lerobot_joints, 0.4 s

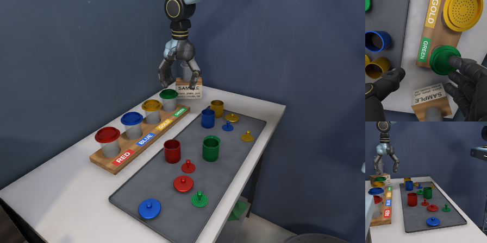R joints 1 44 7 91 -6 44 -11, 801 45 151, 3 1 -100, 95 32 3, 84, tips 0 -53 176, 30 49 178, 0 54 178, -30 50 178. Torso joints 610. Camera 217 680 530, 56 -62 -55, -75 -66 -2
{"j1.pos": 1.5, "j2.pos": 43.9, "j3.pos": 6.9, "j4.pos": 90.9, "j5.pos": -5.9, "j6.pos": 44.0, "j7.pos": -11.1, "grip.pos": 55, "thumb_x.pos": 0.0, "thumb_y.pos": -52.9, "thumb_z.pos": 175.7, "index_x.pos": 30.3, "index_y.pos": 49.4, "index_z.pos": 177.6, "middle_x.pos": 0.0, "middle_y.pos": 54.0, "middle_z.pos": 177.8, "ring_x.pos": -30.3, "ring_y.pos": 49.8, "ring_z.pos": 177.9, "t1.pos": 609.6}

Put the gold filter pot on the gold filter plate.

{"j1.pos": 7.4, "j2.pos": 37.6, "j3.pos": 8.2, "j4.pos": 104.9, "j5.pos": -7.8, "j6.pos": 37.4, "j7.pos": -19.8, "grip.pos": 53, "thumb_x.pos": 0.0, "thumb_y.pos": -53.9, "thumb_z.pos": 175.7, "index_x.pos": 30.3, "index_y.pos": 50.3, "index_z.pos": 177.6, "middle_x.pos": 0.0, "middle_y.pos": 51.0, "middle_z.pos": 177.8, "ring_x.pos": -30.3, "ring_y.pos": 50.6, "ring_z.pos": 177.9, "t1.pos": 609.5}
